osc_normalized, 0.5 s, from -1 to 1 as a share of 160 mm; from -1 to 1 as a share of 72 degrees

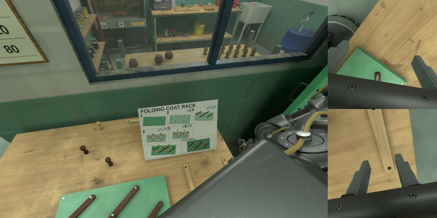R 149 -466 71, 0 0 -100, -41 -91 0, 44. L 330 449 163, 0 0 -100, 99 13 0, 110. Base. Camera 117 -43 769, 59 -36 -72, -52 -85 0

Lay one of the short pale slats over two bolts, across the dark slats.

[-0.004, -0.038, -0.025, 0.002, -0.001, 0.013, 0.21, 0.000, 0.000, 0.000, 0.000, 0.000, 0.000, -1.00, 0.000, 0.000, 0.000]
